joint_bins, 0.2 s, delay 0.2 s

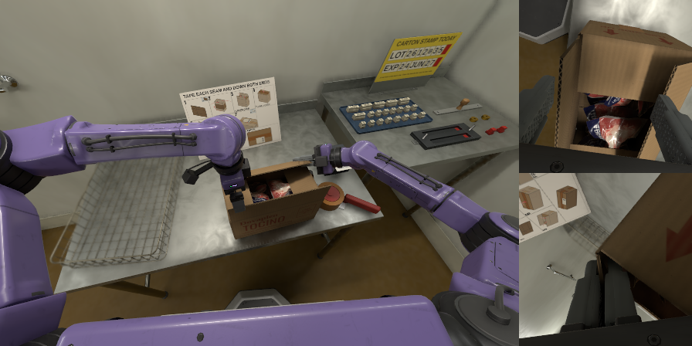R joints 51 60 113 91 -36 -47 -118, 569 -174 172, 31 83 -46, -67 -15 -73, 8. L joints 107 31 79 115 -50 -96 32, 403 41 262, 1 -3 -100, 98 19 1, 94. Torso joints 826. Base. Head -4 54. Camera 120 -5 733, 59 -4 -81, -7 -100 0

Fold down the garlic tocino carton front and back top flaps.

128 127 128 127 128 128 128 0 126 127 126 123 119 130 124 255 128 128 128 128 128 128
